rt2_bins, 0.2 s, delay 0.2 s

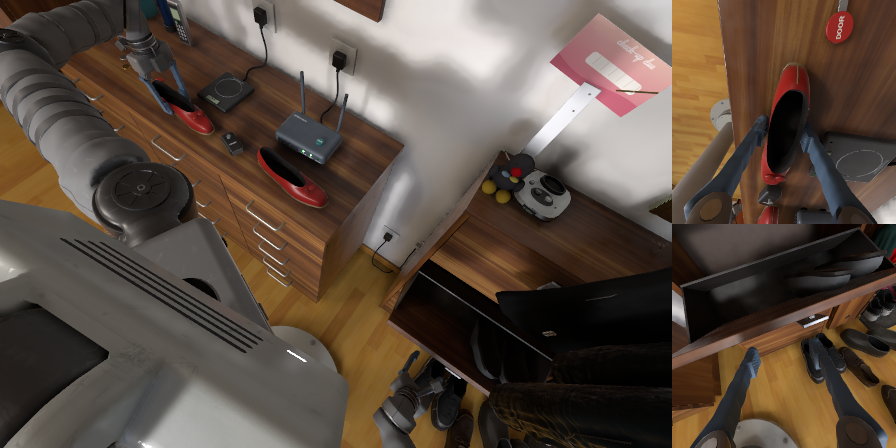R 432 -202 591, 74 8 -67, 12 -99 2, 78. L 166 803 884, 7 -18 -98, 93 36 0, 47. Camera 107 -50 1621, 31 34 -89, 84 -54 9

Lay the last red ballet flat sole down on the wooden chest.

0 140 135 124 126 127 128 95 128 128 128 128 128 128 181
